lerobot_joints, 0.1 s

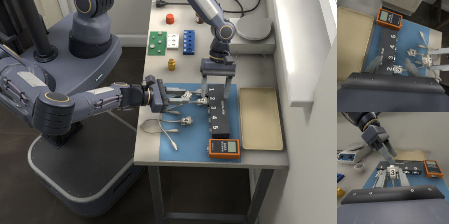R joints 3 75 33 110 -12 -45 127, 488 163 104, 59 74 -32, 78 -63 -2, 30. L joints 7 44 -17 89 38 43 88, 558 246 88, 25 -47 -85, -73 -66 16, 70. Torso joints 501. Base. Camera 1016 -515 1189, -39 44 -81, 78 63 -3
{"right_j1.pos": 2.6, "right_j2.pos": 74.7, "right_j3.pos": 33.3, "right_j4.pos": 110.2, "right_j5.pos": -11.6, "right_j6.pos": -44.6, "right_j7.pos": 127.2, "right_grip.pos": 27, "left_j1.pos": 6.5, "left_j2.pos": 44.2, "left_j3.pos": -17.3, "left_j4.pos": 88.6, "left_j5.pos": 37.5, "left_j6.pos": 43.4, "left_j7.pos": 87.7, "left_grip.pos": 63, "t1.pos": 500.9, "forward.pos": 0.0, "left.pos": 0.0, "turn_left.pos": 0.0}

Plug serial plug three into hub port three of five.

{"right_j1.pos": 11.4, "right_j2.pos": 77.1, "right_j3.pos": 36.7, "right_j4.pos": 108.3, "right_j5.pos": -28.4, "right_j6.pos": -36.2, "right_j7.pos": 130.7, "right_grip.pos": 0, "left_j1.pos": 3.6, "left_j2.pos": 45.6, "left_j3.pos": -20.6, "left_j4.pos": 84.4, "left_j5.pos": 35.0, "left_j6.pos": 53.1, "left_j7.pos": 98.0, "left_grip.pos": 32, "t1.pos": 500.9, "forward.pos": 0.0, "left.pos": 0.0, "turn_left.pos": 0.0}
